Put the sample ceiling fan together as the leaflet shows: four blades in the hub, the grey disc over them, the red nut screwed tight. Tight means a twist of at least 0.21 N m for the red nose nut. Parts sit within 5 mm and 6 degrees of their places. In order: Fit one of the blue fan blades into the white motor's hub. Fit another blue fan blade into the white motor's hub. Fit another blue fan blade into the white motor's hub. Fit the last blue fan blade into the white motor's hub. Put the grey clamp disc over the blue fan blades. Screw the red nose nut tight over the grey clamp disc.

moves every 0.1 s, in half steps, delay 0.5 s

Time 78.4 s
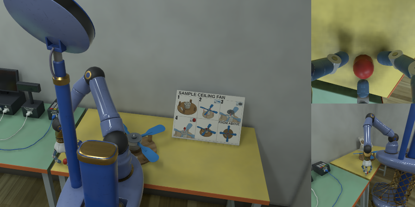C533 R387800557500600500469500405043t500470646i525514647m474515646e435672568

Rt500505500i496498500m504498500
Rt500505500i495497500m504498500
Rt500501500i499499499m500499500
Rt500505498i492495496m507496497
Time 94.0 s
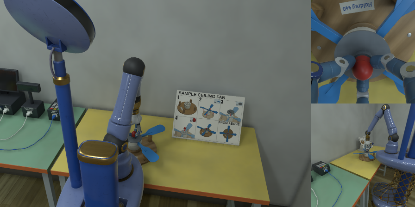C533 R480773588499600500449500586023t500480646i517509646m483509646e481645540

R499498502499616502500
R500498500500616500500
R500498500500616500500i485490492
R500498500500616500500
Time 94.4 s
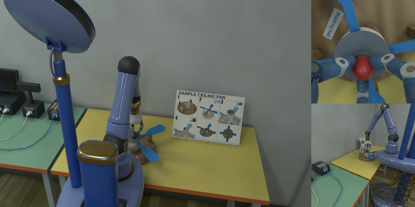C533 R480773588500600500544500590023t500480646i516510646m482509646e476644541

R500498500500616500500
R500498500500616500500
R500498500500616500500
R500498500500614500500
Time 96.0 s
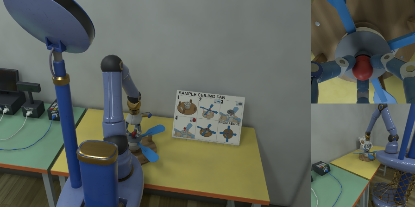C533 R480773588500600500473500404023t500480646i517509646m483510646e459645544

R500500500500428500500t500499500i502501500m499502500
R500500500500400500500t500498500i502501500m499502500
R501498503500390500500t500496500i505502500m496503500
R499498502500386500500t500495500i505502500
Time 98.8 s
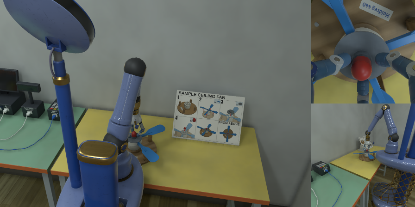C533 R480773588500600500400500505038t500473646i523514647m477513647e487645539

R500500500500386500500e551522493
R502500501500394500500
R502500501500434500500
hold
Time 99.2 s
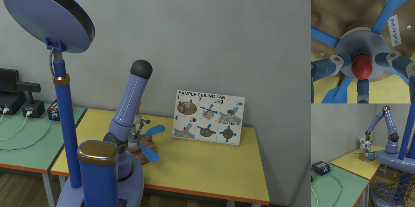C533 R480773588500600500430500428038t500473646i523514647m477513647e494648538

hold
hold
R501500498500502500500t500502500i498498500m503498500
R501500498500504500500t500504500i496497500m505497500
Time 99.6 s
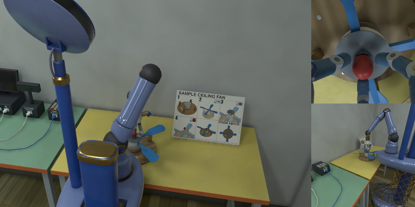C533 R480773588500600500505500400038t500473646i523514647m477513647e503651537

R501500498500506500500
R500500500500508500500t500504501i496498500m505497500
R500500500500518500500t500504501i496498500m505497500
R500498500500534500500t500502500i496498500m501500500
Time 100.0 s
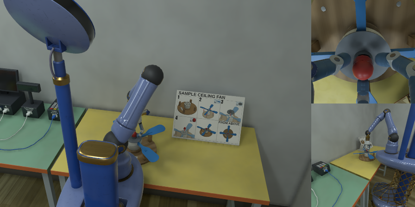C533 R480773588500600500506500400038t500473646i523514647m477513647e503651537

R500498500500568500500t500499499i496498500
R500500500500600500500t500505499i497498499m505497498
R498500499500614500500t500510496i491495495m512492494
R498500499500614500500t500516494i484492491m518487490
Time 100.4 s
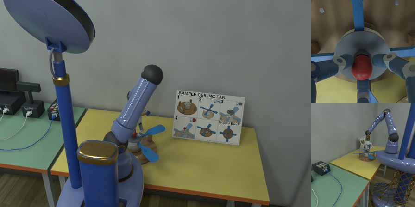C533 R480773588500600500500500400028t500477647i519511647m481511647e502651537

R498500499500614500500t500516493i482491490m519485489
R498498499500614500500m518485489
R498498499500616500500i483492491
R500498500500614500500m517485489
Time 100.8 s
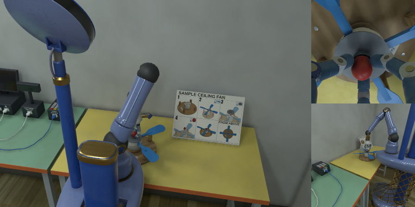C533 R480773588500600500445500416026t500478647i517509647m483512647e495648537

R500498500500616500500
R500498500500614500500
R500498500500614500500i484492491m517484489
R500498500499614502500
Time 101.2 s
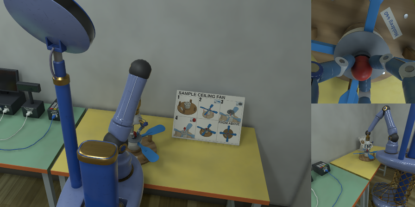C533 R480773588500600500400500498023t500479647i516508646m484512647e487646539

R500498500499616502500
R500498500500616500500m516483489
R500498500500614500500
R501498498500616500500
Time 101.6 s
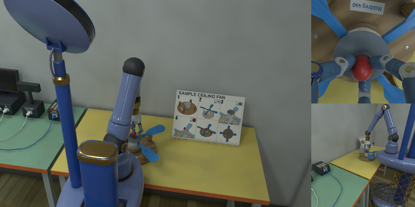C533 R480773588500600500427500568023t500479647i515509646m484512647e481645540

R501500498500614500500
R499500497500616500500
R499498497500616500500
R499498497500614500500m516482489
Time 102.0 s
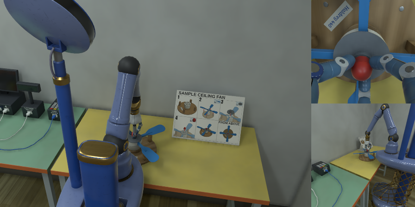C533 R480773588500600500516500599023t500479647i515509646m483512647e476644541

R499500497500614500500
R499500497500614500500
R499498497500614500500
R497500497500616500500
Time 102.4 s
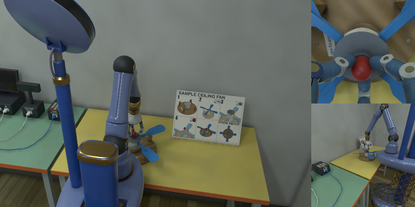C533 R480773588500600500580500560023t500479647i515510646m483512647e471644542

R496500498500616500500
R496500498500614500500
R496500498500614500500e480502502
R496500498500614500500m516481488
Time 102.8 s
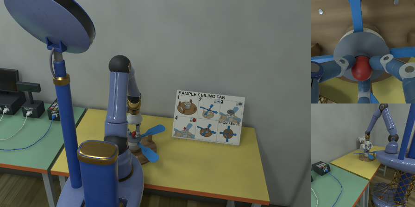C533 R481773588500600499598500479023t500479647i515510646m483512647e466645543

R496500498500614500500
R496500498500608500500e462508508
R497500501500568500500
hold
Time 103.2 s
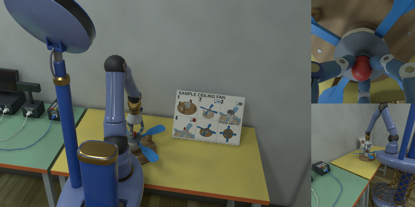C533 R481774588500600500546500411023t500479647i515510646m483511647e461645544

hold
Ri485492492
Rt500512495i489494494m512486492
Rt500504499i496498499m504495498
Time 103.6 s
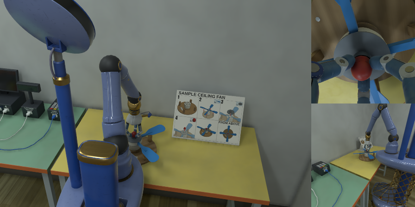C533 R481774587500600500466500406023t500479647i515509646m483511647e455646545

R497500501498492499500t500499500i501500500m499500500e490504502
R497500501498478499500t500499500i501500500m499500500e488504504
R497500501500458500500t500498500i501501500m498500500
R500500500500426500500t500498499i501500499m498501499
R502500501500396500500t500495499i505502499m494503499
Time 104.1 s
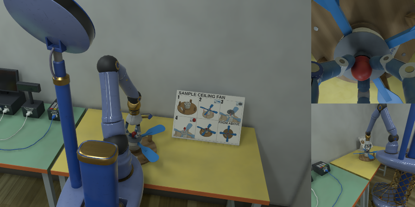C533 R481774588500600500464500407024t500479647i515510646m483511647e455646545

R501500503500384500500i506502500
R499500502500384500500t500498500m496501500
R500498500500382500500
R500498500500382500500i501500500
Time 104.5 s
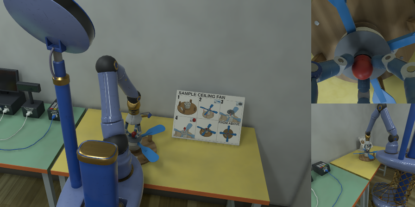C533 R480773588500600500487500401029t500476647i518512647m481512647e455646545

R500500500500382500500
R499500502500382500500
R499500502499382502500
R500500500499382502500
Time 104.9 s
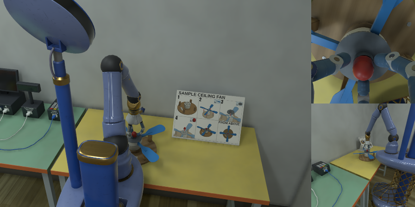C533 R480773588500600500575500434039t500472647i523514647m476514646e461645544

R500498500500384500500
R498498499500384500500
R498500499500382500500
R500500500500384500500
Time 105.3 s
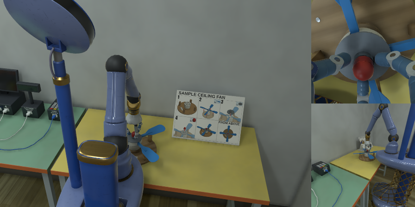C533 R480773588500600500600500506039t500473647i524513646m476513646e467644543

R501500498500384500500
R499500497500382500500
R499500497500382500500
R501500498500382500500
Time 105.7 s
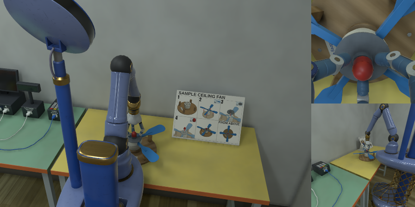C533 R480773588500600500559500581039t500473647i524513646m476513646e471644542

R501500498498382499500
R501498498498382499500
R500498500500382500500
R501500498500384500500
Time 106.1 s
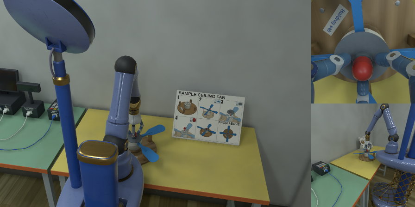C533 R480773588500600500464500593039t500473647i524513646m476513646e476644541

R501500498500384500500
R502500501500382500500
R502500501500382500500
R502500501500384500500
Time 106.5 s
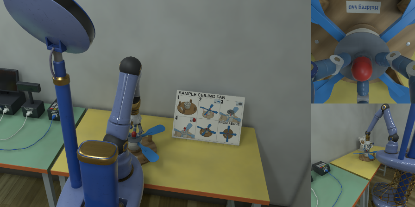C533 R480773588500600500409500541039t500473647i524513646m476513646e482645540

R503500499500384500500e545512495
R501500498500384500500
R502500501500384500500
R499500502500392500500e551522493
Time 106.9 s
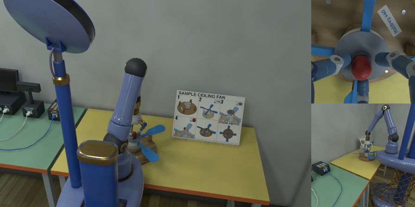C533 R480773588500600500411500454039t500473647i524513646m476513646e488646539

R500500500500434500500
R502500501500476500500
hold
hold
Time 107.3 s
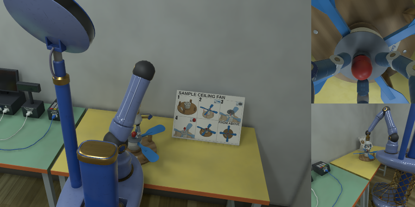C533 R480773588500600500490500401039t500473647i524513646m476513646e497649538

Rt500503500i498499500m502499500
R500500500500504500500t500505500i496498500m504498500
R500500500500506500500t500505500m504498500
R500500500500508500500t500505500i496498500m504498500
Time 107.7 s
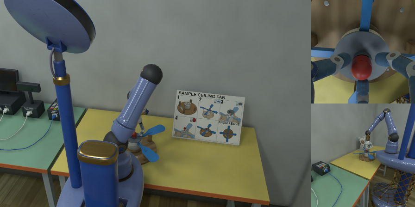C533 R480773588500600500520500402039t500473647i524513646m476513646e502651537

R500500500500518500500t500505500i496498500m504498500
R498500499500536500500t500500499i496498500m504498500
R499500497500566500500t500499500i496497500m500499500
R501500498500596500500t500505498i496498498m503498498
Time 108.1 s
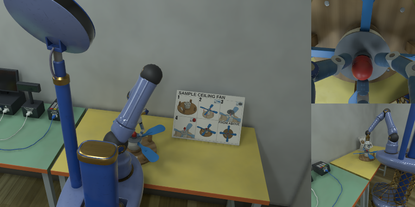C533 R480773588500600500518500402033t500476647i521512647m478512646e502651537

R500498500500608500500t500512496i490495495m509494495
R498498499500608500500t500517493i484492491m516490491
R498498499500610500500t500517493i483491491m517489491
R496498498500610500500
